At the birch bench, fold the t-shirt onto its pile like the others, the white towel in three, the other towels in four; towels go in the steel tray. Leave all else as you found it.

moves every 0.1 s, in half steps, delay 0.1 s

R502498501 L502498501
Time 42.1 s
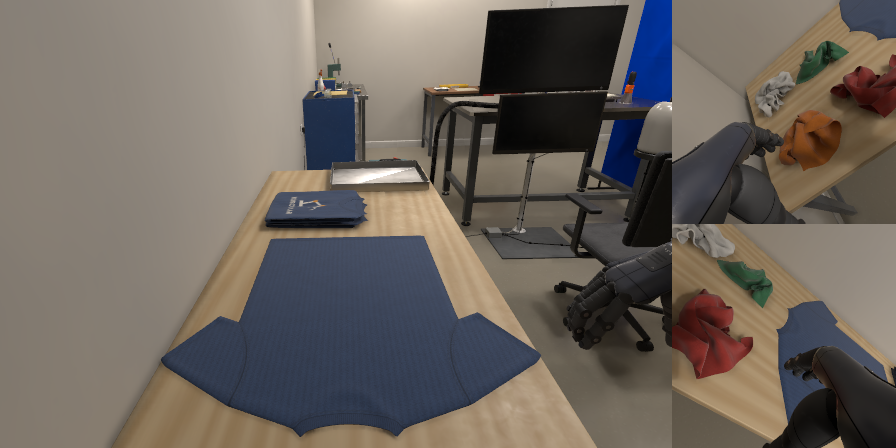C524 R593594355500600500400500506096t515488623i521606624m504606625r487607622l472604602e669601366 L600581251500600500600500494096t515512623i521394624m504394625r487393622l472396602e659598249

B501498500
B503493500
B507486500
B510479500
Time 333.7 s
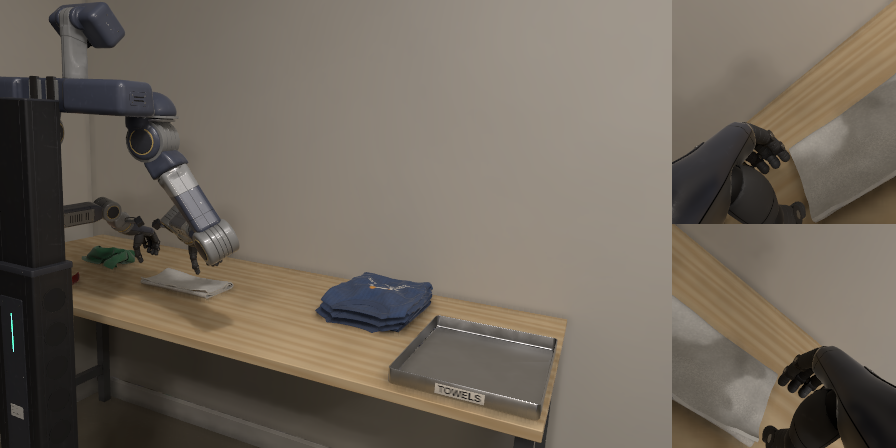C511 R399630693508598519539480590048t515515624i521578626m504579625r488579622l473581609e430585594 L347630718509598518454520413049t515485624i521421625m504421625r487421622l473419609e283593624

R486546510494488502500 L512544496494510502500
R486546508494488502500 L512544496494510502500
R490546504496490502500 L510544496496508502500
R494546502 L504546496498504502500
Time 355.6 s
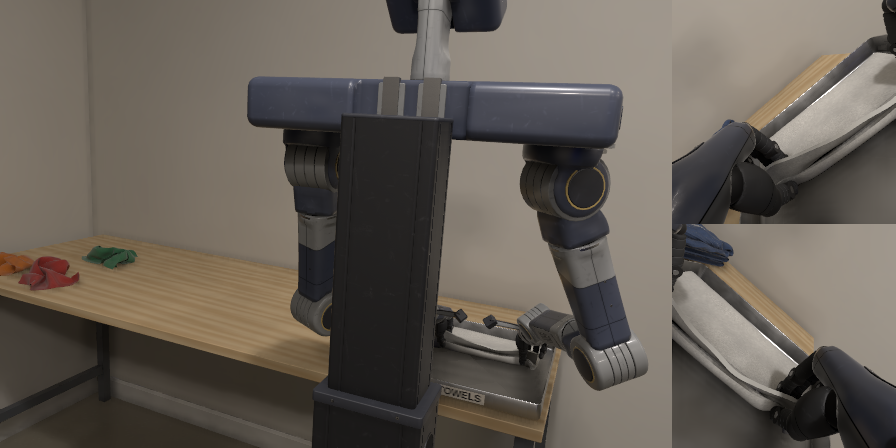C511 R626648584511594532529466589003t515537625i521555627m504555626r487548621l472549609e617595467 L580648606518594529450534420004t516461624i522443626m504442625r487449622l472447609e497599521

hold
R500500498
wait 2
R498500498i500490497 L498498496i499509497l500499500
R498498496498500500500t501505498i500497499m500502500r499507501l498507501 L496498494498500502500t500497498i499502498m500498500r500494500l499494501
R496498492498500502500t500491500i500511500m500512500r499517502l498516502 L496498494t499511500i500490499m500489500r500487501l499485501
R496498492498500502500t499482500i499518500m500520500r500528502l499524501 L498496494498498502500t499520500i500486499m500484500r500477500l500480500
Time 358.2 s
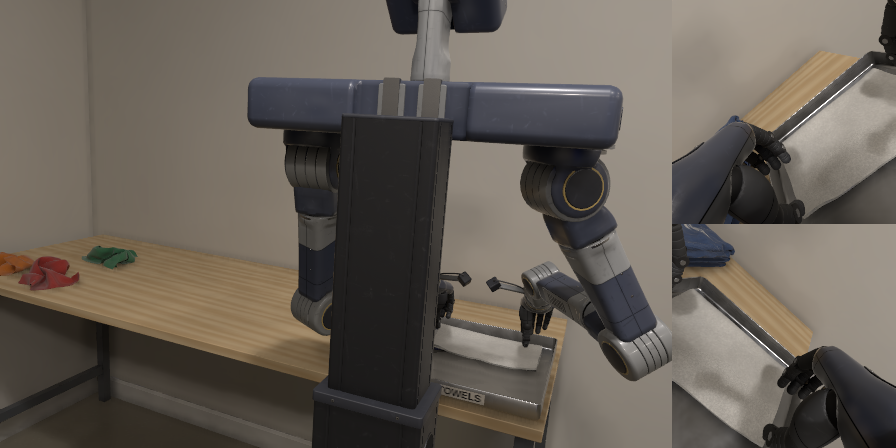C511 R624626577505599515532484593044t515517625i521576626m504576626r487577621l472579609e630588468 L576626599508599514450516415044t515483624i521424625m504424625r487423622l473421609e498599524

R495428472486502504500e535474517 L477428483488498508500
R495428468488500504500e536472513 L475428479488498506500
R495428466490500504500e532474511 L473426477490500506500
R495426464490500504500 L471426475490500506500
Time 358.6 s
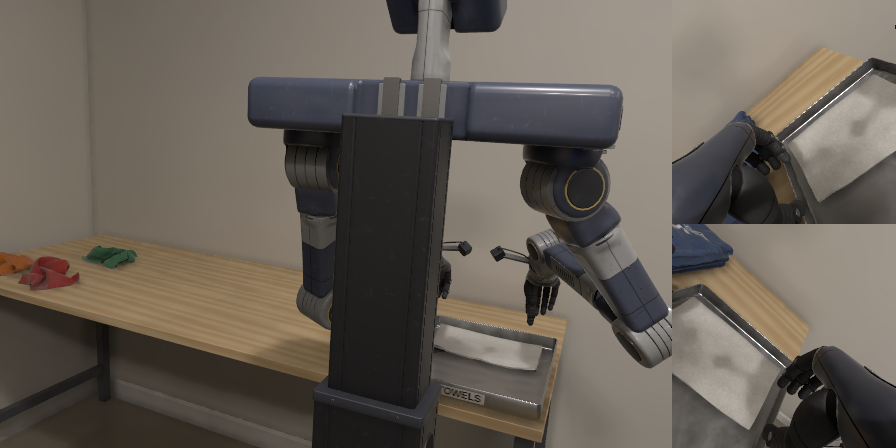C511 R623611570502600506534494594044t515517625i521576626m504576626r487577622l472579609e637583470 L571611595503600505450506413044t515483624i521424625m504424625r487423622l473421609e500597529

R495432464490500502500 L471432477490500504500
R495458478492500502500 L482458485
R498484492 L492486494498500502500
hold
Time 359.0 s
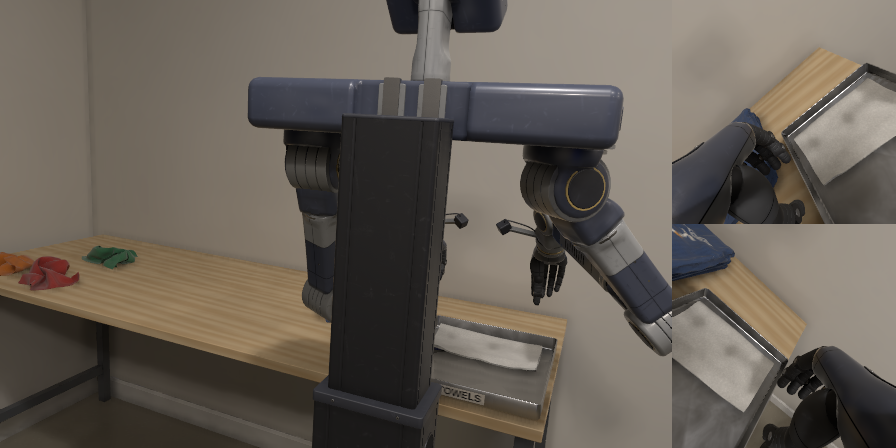C511 R623599564500600500534500594044t515517625i521576626m504576626r487577622l472579609e641579472 L566600591501600500450501413044t515483624i521424625m504424625r487423622l473421609e502596532

hold
hold
hold
B500501500
B500503500
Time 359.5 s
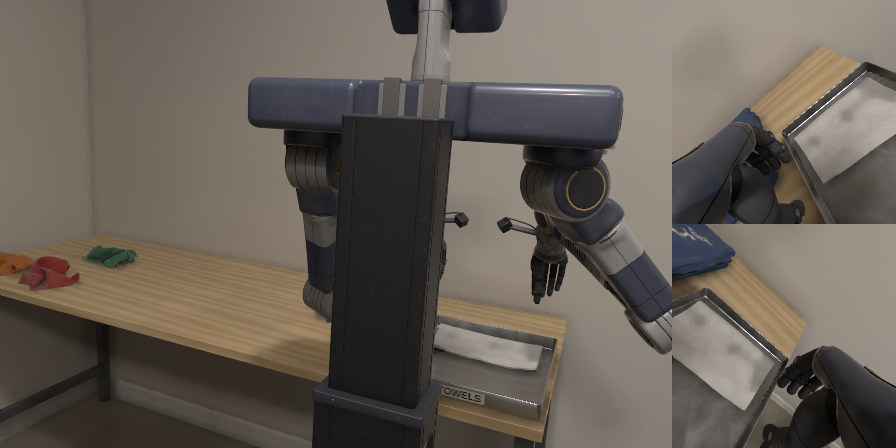C511 R623599564500600500534500594044t515517625i521576626m504576626r487577622l472579609e641579472 L566600591500600500450500413044t515483624i521424625m504424625r487423622l473421609e502596532

B501506500
B502510500
B502514500
B502517500
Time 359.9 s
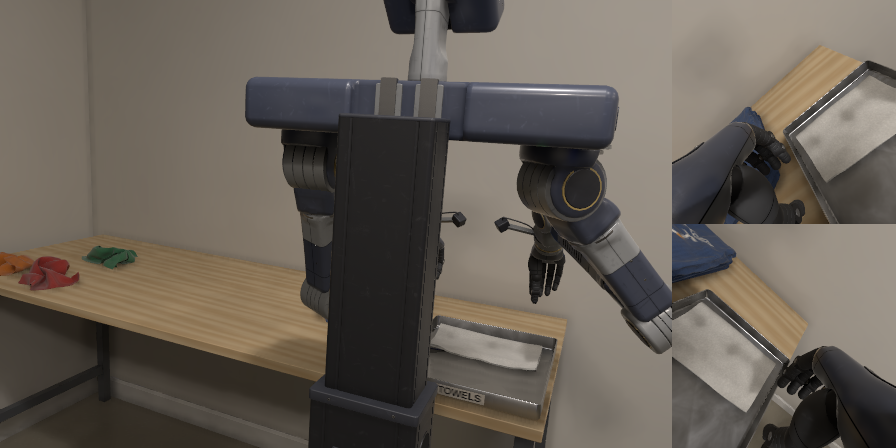C511 R621600566500600500534500594044t515517625i521576626m504576626r487577622l472579609e637579475 L564600592500600500450500413044t515483624i521424625m504424625r487423622l473421609e499596535

B502521500
B503524500
B503527500
B504530500
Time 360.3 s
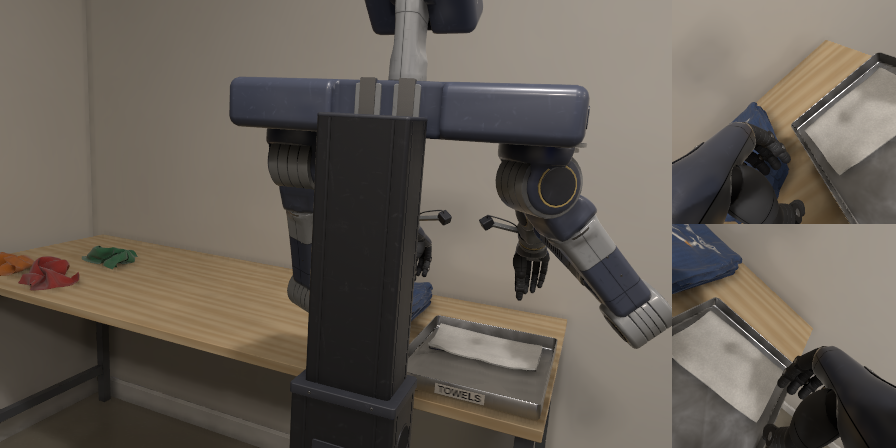C511 R612599571500600500534500594044t515517625i521576626m504576626r487577621l472579609e628579480 L555600597500600500450500413044t515483624i521424625m504424625r487423622l473421609e490596540

B504533500
B505536500
B505540500
B505543499
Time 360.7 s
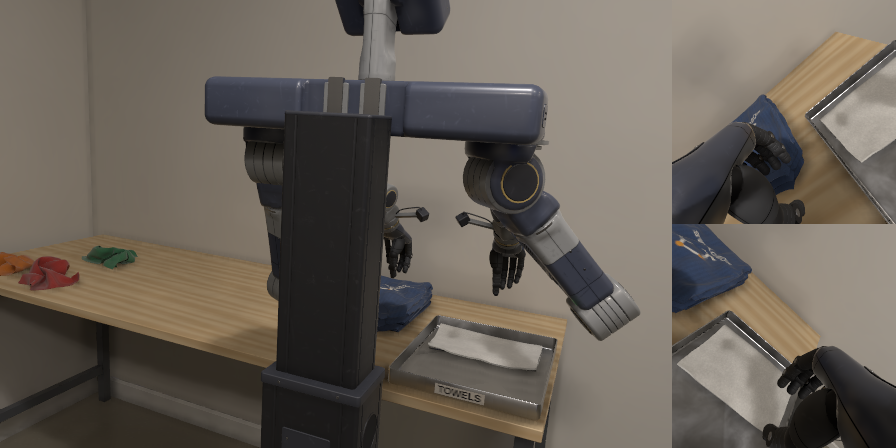C511 R599600579500600500534500594044t515517625i521576626m504576626r487577622l472579609e615579488 L543600605500600500450500413044t515483624i521424625m504424625r487423622l473421609e476596548

B505545499
B506548500
B506551500
B507553500
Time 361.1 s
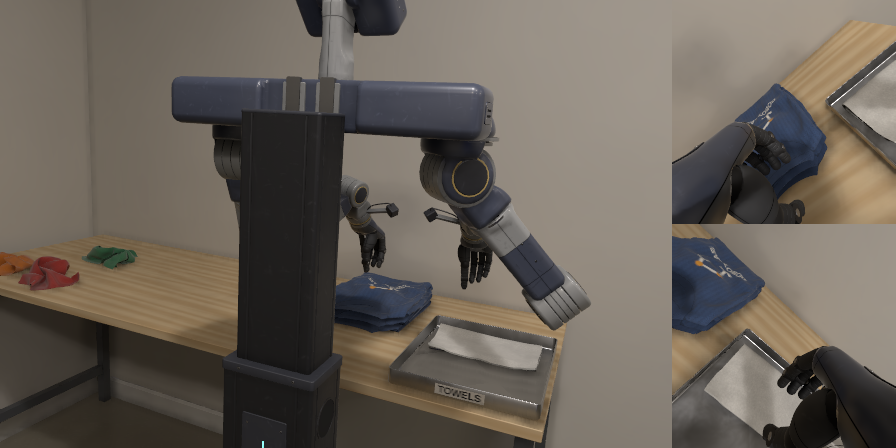C511 R582599589500600500534500594044t515517625i521576626m504576626r487577621l472579609e596579499 L525600616500600500450500413044t515483624i521424625m504424625r487423622l473421609e458596559

B507555500
B507557500
B507560500
B508562500
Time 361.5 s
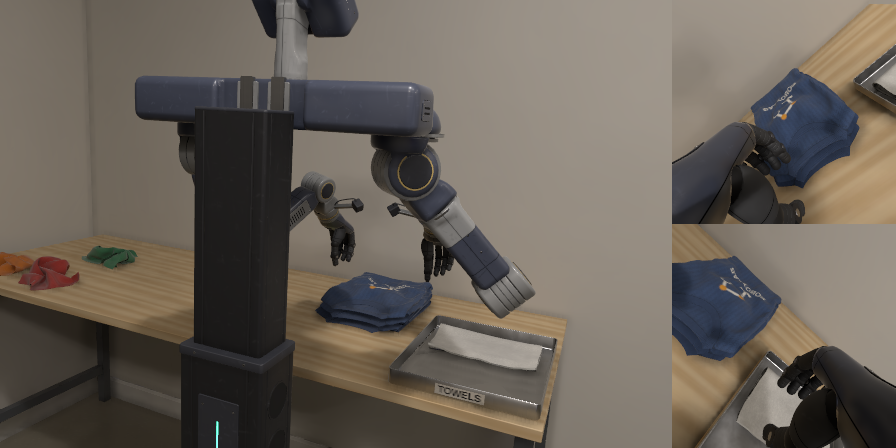C511 R560600602500600500534500594044t515517625i521576626m504576626r487577622l472579609e575579512 L504600629500600500450500413044t515483624i521424625m504424625r487423622l473421609e437596572

B508564500
B508566499
B508568499
B509569500
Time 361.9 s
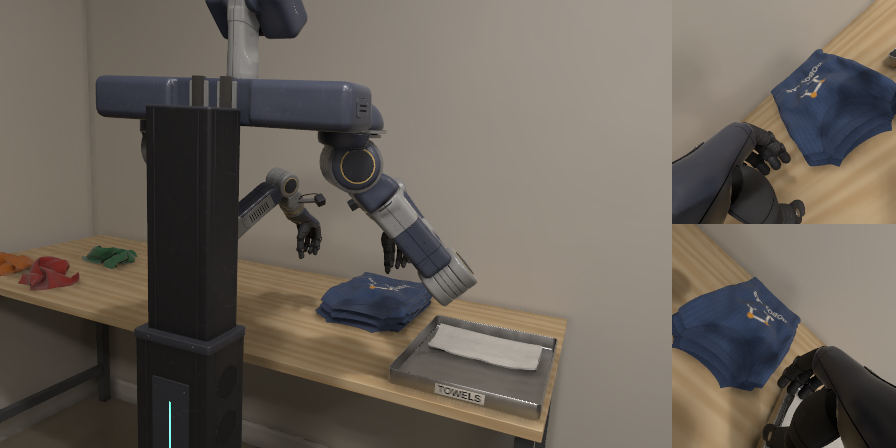C511 R536600617500600500534500594044t515517625i521576626m504576626r487577622l472579609e550579527 L480600644500600500450500414044t515483624i521424625m504424625r487423622l473421609e412596588

B509570500
B509571500
B509572500
B509573500
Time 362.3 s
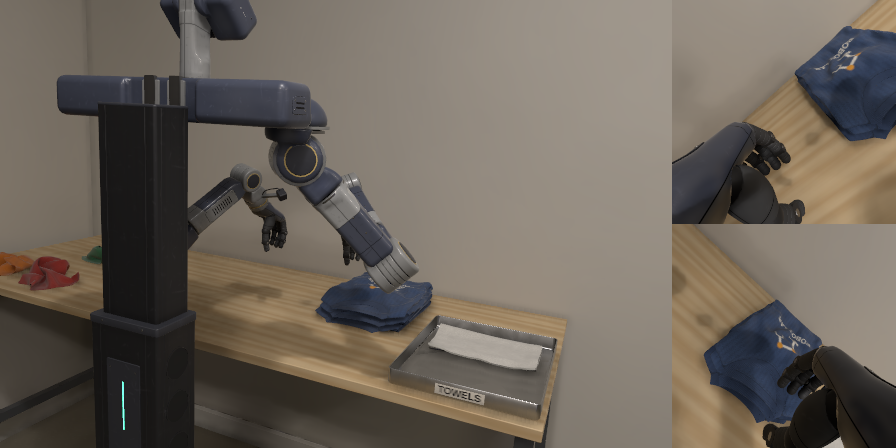C511 R509600634500600500534500594044t515517625i521576626m504576626r487577622l472579609e523579544 L453600660500600500450500414044t515483624i521424625m504424625r487423622l473421609e385596604

B509574499
B509574499
B509575500
B509575500
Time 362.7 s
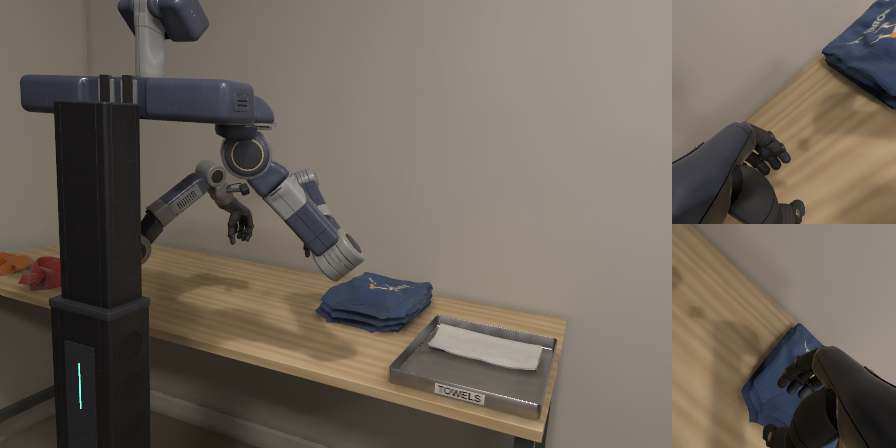C511 R481599651500600500535500594044t515517625i521576626m504576626r487577622l472579609e495579561 L425600677500600500450500414044t515483624i521424625m504424625r487423622l473421609e357596621

B510575500
B510575500
B509575500
B509575499
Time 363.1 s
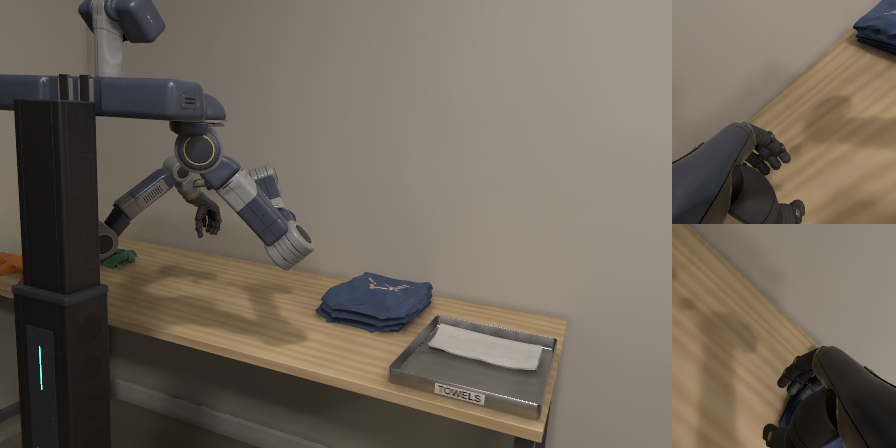C511 R453599668500600500534500594044t515517625i521576626m504576626r487577622l472579609e466579578 L396600695500600500450500414044t515483624i521424625m504424625r487423622l473421609e328596639

B509574499
B509573500
B509572500
B509571500
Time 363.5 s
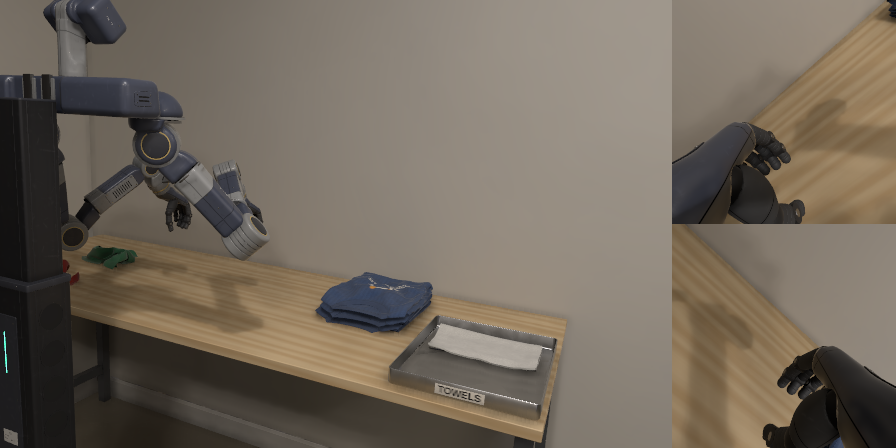C511 R425599685500600500535500594044t515517625i521576626m504576626r487577622l472579609e439579595 L368600712500600500450500414044t515483624i521424625m504424625r487423622l473421609e301596656

B509570500
B509569500
B508567499
B508566499
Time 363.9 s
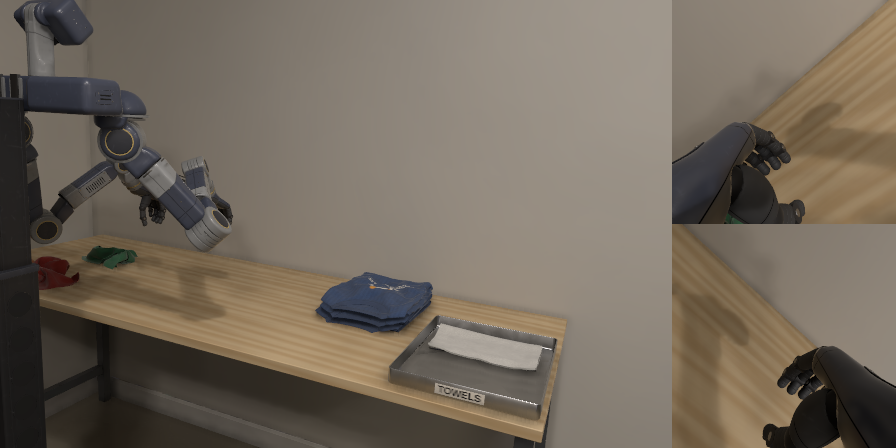C511 R399599702500600500535500594044t515517625i521576626m504576626r487577622l472579609e413579611 L342600728500600500449500414044t515483624i521424625m504424625r487423622l473421609e275596672

B508564500
B508562500
B507560500
B507558500
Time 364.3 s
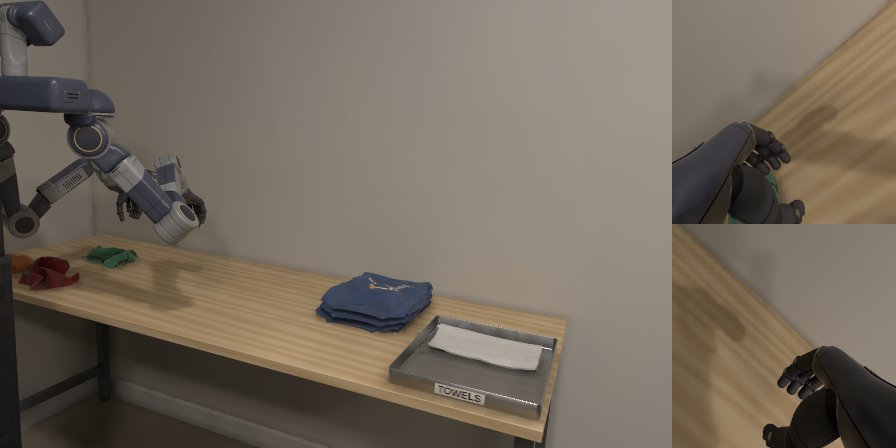C511 R375599716500600500535500594044t515517625i521576626m504576626r487577622l472579609e389579626 L318600743500600500449500414044t515483624i521424625m504424625r487423622l473421609e251596687

B507555500
B507553500
R500500498 B506550500
B506548499
